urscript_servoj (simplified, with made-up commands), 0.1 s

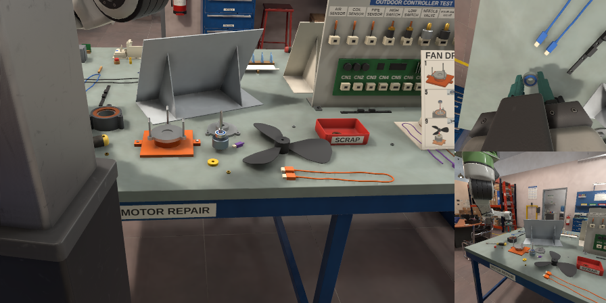R joints -72 68 80 49 -67 -83 -29, 784 416 955, 0 0 -100, 79 -61 0, 31. Torso joints 566. Base. Camera -401 -248 1479, 86 8 -51, 11 -99 4
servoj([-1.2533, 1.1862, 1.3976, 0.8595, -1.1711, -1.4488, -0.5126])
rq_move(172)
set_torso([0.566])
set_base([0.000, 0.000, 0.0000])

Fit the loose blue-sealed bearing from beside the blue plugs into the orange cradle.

servoj([-1.2570, 1.1862, 1.3981, 0.8648, -1.1712, -1.4499, -0.5139])
rq_move(252)
set_base([-0.009, 0.002, 0.0000])
